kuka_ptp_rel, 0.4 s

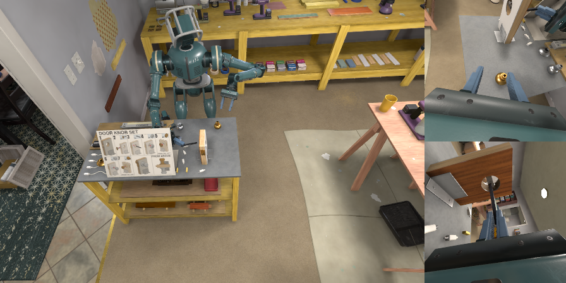R joints 50 10 -24 55 -76 41 -165, 713 -46 129, 59 81 1, -1 0 100, 7. L joints 33 71 -22 133 -116 64 27, 460 241 158, 69 -33 -64, -43 -90 0, 50. Torso joints 321. Base. Camera 1610 155 1258, -62 -1 -78, 5 100 -6

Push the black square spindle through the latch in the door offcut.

R: PTP_REL {A1 -2.76, A2 0.98, A3 -6.24, A4 8.35, A5 -11.01, A6 -15.14, A7 14.56}
R: GRIP(0.2)
